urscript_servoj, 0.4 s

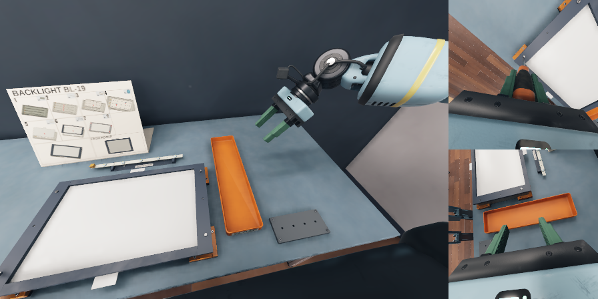R joints 141 53 -116 97 -41 60 119, 516 -195 215, 1 64 -77, 100 0 1, 62. L joints 124 99 -79 124 101 -107 58, 309 479 202, 0 0 -100, 52 -86 0, 29. Torso joints 427. Base. Head -10 45. Camera 183 -14 489, 70 -13 -70, -18 -98 0
servoj([2.4591, 0.9312, -2.0223, 1.7004, -0.7121, 1.0552, 2.0682]) # right
rq_move(110) # right
servoj([2.1591, 1.7251, -1.3803, 2.1705, 1.7543, -1.8689, 1.0140]) # left
rq_move(188) # left
set_torso([0.427])
set_base([0.000, 0.000, 0.0000])
set_head([-0.1780, 0.7802])

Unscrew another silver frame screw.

servoj([2.4469, 0.9329, -2.0147, 1.6999, -0.7180, 1.0556, 2.0693]) # right
servoj([2.2253, 1.7266, -1.4498, 2.1644, 1.7382, -1.8745, 0.0804]) # left
rq_move(255) # left
set_torso([0.429])
set_base([0.000, 0.000, 0.0004])
